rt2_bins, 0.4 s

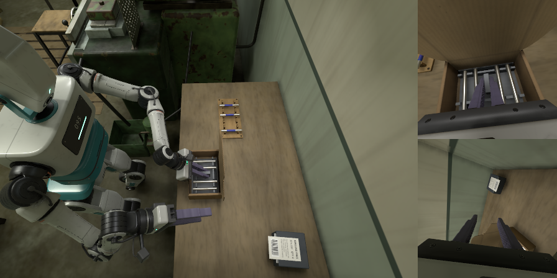R 580 -304 261, 85 16 -50, -49 -9 -87, 60. L 592 -77 32, 62 0 -79, 1 -100 0, 14. Base. Camera 599 -436 965, 1 51 -86, 100 -2 0

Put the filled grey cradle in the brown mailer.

0 128 128 128 128 128 128 136 128 128 128 128 128 128 208 128 128 128
